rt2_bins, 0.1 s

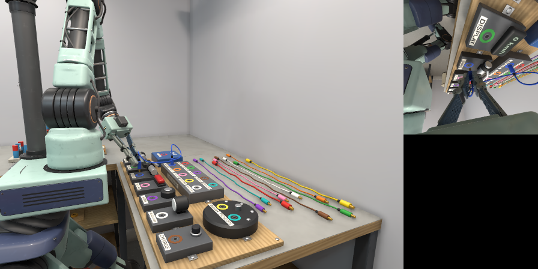R 203 148 71, 36 -61 -71, 84 54 -4, 11. Base. Camera 86 -690 309, 40 90 -17, 92 -40 1

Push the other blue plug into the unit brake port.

0 128 127 125 128 128 128 255 128 128 128
